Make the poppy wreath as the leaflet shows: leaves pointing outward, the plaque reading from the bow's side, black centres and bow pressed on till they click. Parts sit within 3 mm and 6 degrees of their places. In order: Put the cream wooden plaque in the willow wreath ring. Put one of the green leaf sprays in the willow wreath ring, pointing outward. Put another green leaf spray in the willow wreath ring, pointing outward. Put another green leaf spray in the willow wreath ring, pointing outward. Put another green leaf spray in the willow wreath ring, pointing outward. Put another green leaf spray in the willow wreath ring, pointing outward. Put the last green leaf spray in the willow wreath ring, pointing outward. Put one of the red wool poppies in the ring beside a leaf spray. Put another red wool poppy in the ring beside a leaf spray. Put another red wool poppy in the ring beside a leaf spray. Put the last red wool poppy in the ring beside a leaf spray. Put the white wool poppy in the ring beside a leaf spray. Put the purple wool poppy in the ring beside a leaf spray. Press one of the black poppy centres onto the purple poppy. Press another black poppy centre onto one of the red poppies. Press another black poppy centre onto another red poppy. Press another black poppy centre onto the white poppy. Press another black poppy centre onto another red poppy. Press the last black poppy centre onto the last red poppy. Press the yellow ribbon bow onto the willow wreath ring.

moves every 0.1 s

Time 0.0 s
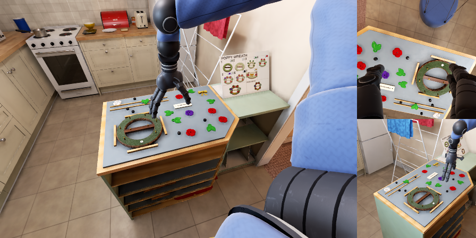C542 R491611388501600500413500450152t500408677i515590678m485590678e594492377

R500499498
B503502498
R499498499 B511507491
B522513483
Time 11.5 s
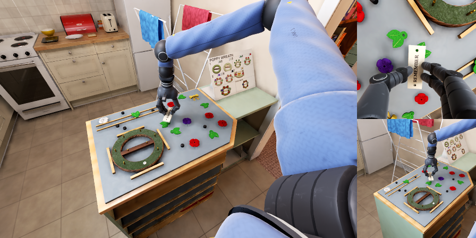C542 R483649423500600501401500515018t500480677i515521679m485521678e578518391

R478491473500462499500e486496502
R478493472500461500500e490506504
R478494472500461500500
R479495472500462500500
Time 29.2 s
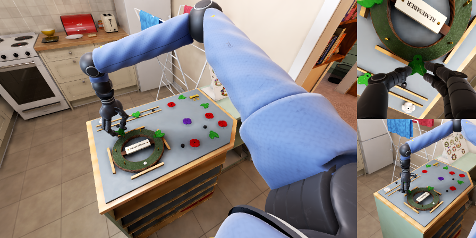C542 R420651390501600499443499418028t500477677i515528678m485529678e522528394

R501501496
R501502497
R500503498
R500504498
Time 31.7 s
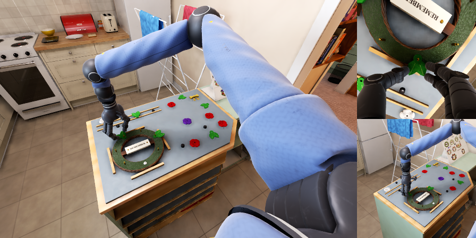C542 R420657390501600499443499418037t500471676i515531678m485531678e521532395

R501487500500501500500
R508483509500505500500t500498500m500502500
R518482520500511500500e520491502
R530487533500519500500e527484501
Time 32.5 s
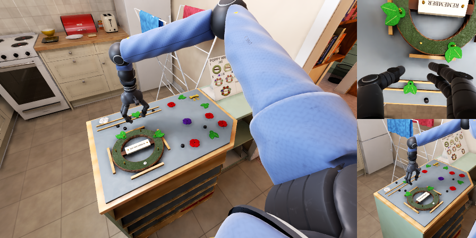C542 R440649412500600498414499449055t500461677i515538678m485538678e542526396

R542499547501527499500e530509502
R542499547501526499500e527512502
R542500547501526499500e525510501
R542501547501526500500e521510501
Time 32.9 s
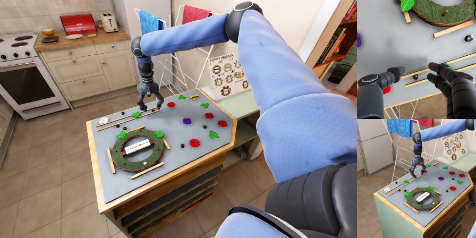C543 R460650437500600498400500493055t500461677i515538678m485538678e555530397

R541502547501526500500e518513501
R542502547501527499500e513513501
R542502547501526499500e509513501
R542502547502526499500e507513501
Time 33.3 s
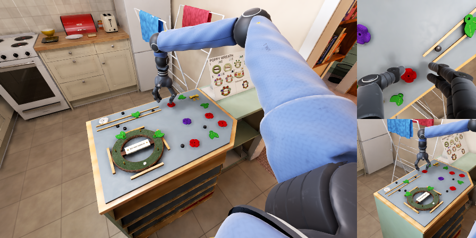C543 R478651459500600498406501534055t500461677i515538678m485538678e563534397

R542504546502525499500e501514502
R541504547502525500500e496516503
R540506546501524500500e491518503
R535507539501520499500
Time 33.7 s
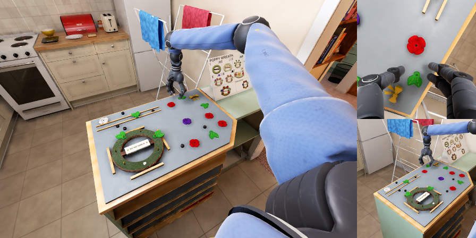C543 R497654480500600498426501567055t500461677i515538678m485538678e563540398

R526506530502515499500
R516506518502509499500
R509504509502504499500
R503501502
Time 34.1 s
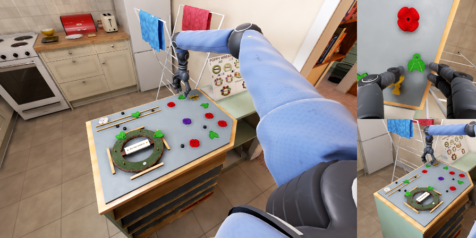C543 R505658490500600499437501578055t500461677i515538678m485538678e560545398

R500499499501500500500
hold
hold
R499505498500499500500t500504500i500496500m500496500
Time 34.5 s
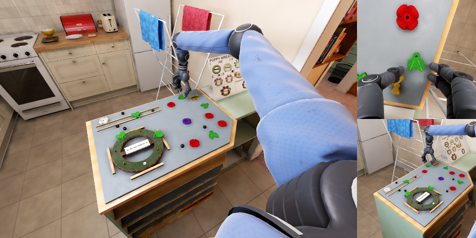C543 R505658490500600500437500578055t500461677i515538678m485538678e560545398

R498511498500498500500t500505500i500495500m500495500
R499512499t500505500i500495500m500495500
R499508499t500505500i500495500m500495500
R499504498t500505500i500495500m500495500
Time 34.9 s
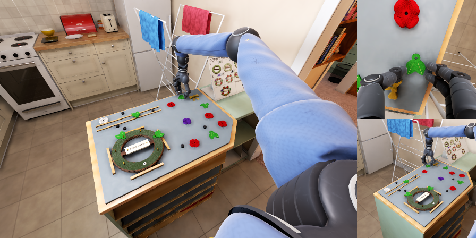C543 R505663491500600500436500577044t500466677i515533678m485533678e559548399

R499501498t500505500i500495500m500495500
Rt500505500i500495500m500495500
R500499498t500505500i500495500m500495500
Rt500505500i500495500m500495500
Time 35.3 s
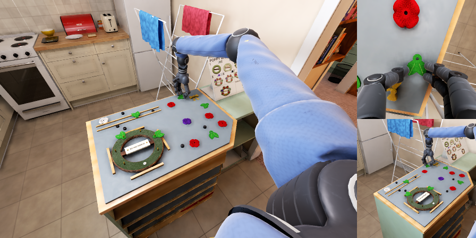C543 R505664491500600500436500577033t500471677i515527678m485527678e559548399

Rt500505500i500495500m500499500
Rt500506500i500499500
Rt500506500
R500499498t500506499i500500499
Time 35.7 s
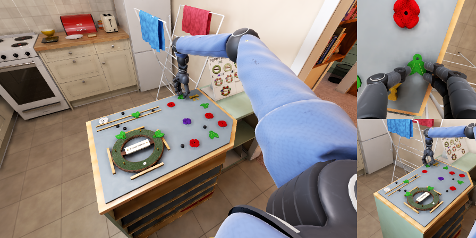C543 R505663491500600500436500577029t500475677i515527679m485528679e559548399

R499494498t500506499
R498487496500499500500t500502499i500498499
R491480486500496500500t500506498i500494499m500495499
R482477473500492500500t500510497i500490498m500491498e508484498
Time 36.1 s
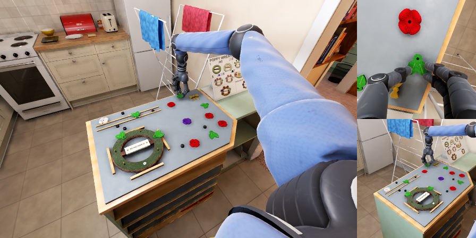C543 R502658486500600500433500574028t500477677i515528678m485528679e561545398

R472479461500487500500t500513495i500488497m500489497e508484498
R465484453500484500500e506486498
R462489449499484500500
R462491449499483500500
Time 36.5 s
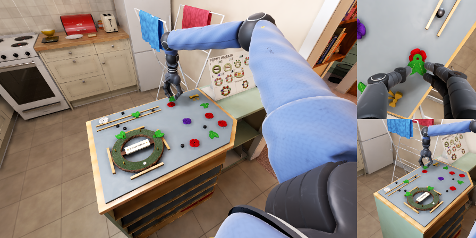C543 R489652469500600501419500559028t500477677i515528679m485528679e567537397

R461494449499483500500e492491500
R461494448499483500500e486481499
R461494447499483500500e484483499
R462495448499483500500e484491500
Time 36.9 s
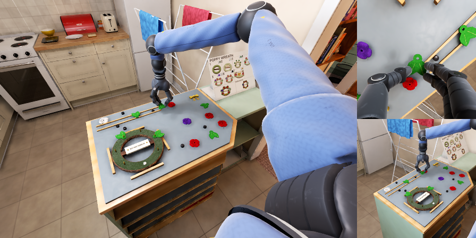C542 R471650444501600501405500533028t500477677i515528679m485528679e564529396

R462497449499483500500e482496501
R461497448499484500500e480497501
R461498448499484500500e478498501
R462499449499484500500e474498501
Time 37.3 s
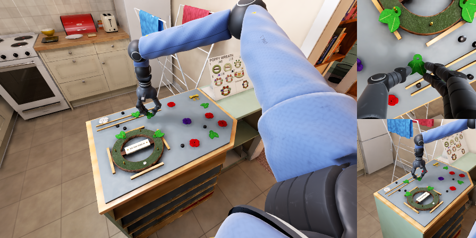C543 R455649421501600501400501508028t500477677i515528679m485528679e555526396

R468500456499486500500
R474500465499490500500
R483500477499494501500
R491500487499497501500
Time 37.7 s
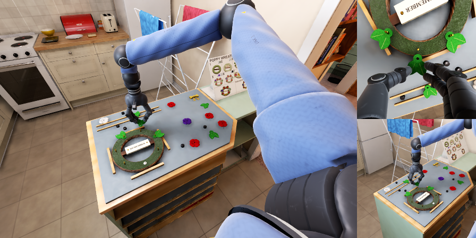C542 R446650408501600501400501494028t500477677i515528679m485528679e547526397

R496500493
R498499497
hold
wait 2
R501499497
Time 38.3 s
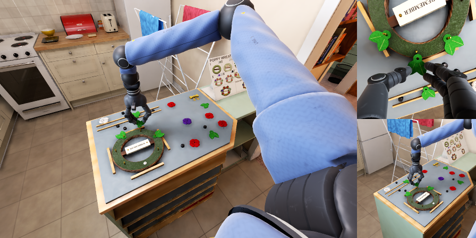C542 R445650407500600500400500494028t500477677i515528679m485528679e546526396

R501499494
R501500493501500500500
R501500493
R501500493501499500500
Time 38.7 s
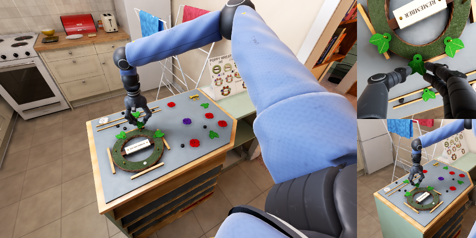C542 R446651405500600501400500494028t500477677i515528679m485528679e547527397

R501500494
R501501495
R500501496
R500503498e498500500
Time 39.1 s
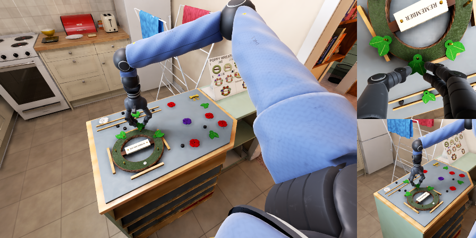C542 R446652404500600501400500493028t500477677i515528679m485528679e547527397

R500504499e498501500
R500504498e500505501
R500504498
R500504499
